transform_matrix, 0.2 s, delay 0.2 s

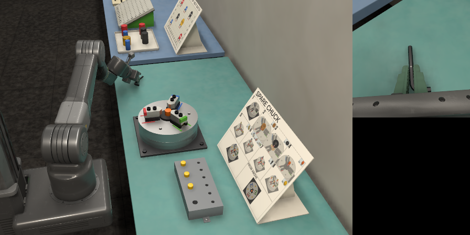R 374 808 19, 45 54 -71, 77 -64 0, 8. Base. Camera 195 -969 1051, 17 79 -59, 98 -22 0
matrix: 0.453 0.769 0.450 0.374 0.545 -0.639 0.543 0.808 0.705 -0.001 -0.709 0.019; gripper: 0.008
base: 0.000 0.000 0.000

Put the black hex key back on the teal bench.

matrix: 0.453 0.769 0.451 0.374 0.545 -0.639 0.543 0.808 0.706 -0.001 -0.709 0.019; gripper: 0.026
